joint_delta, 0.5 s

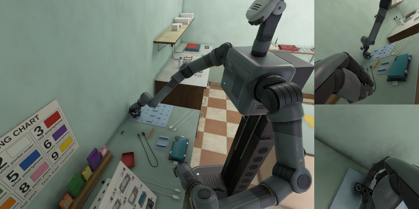R joints 41 42 -70 61 24 -47 88, 671 -321 832, -1 0 -100, 86 -50 -1, 6, tips 17 29 107, 25 60 109, 6 44 74, -13 41 67. L joints -12 35 12 90 -81 84 93, 407 284 981, 7 -43 -90, -34 84 -43, 0, tips 16 -41 123, 24 -52 124, 6 -51 124, -13 -52 121. Torso joints 797. Base. Camera 530 687 1687, -3 -80 -60, -100 6 -3

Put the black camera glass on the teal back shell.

R501523500544503478507494t501506498i500495498m500500494r500500495 L500500500501500500500501t501497499i500502499m500501500r500500500 B500500500
